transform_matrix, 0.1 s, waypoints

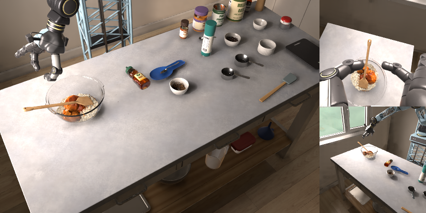R 605 -566 1156, 12 -52 -85, -98 -22 0, 45, tips 0 -35 158, 30 125 157, 0 33 160, -30 124 157. Camera 1563 -687 1959, -55 38 -74, 54 84 3
matrix: 0.188 -0.975 0.117 0.605 -0.827 -0.221 -0.517 -0.566 0.530 0.001 -0.848 1.156; gripper: 0.045; thumb: 0.000 -0.035 0.158; index: 0.030 0.125 0.157; middle: 0.000 0.033 0.160; ring: -0.030 0.124 0.157

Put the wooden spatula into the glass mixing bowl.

matrix: 0.230 -0.959 0.168 0.584 -0.763 -0.285 -0.580 -0.544 0.604 0.005 -0.797 1.210; gripper: 0.049; thumb: 0.000 -0.037 0.160; middle: 0.000 0.035 0.162
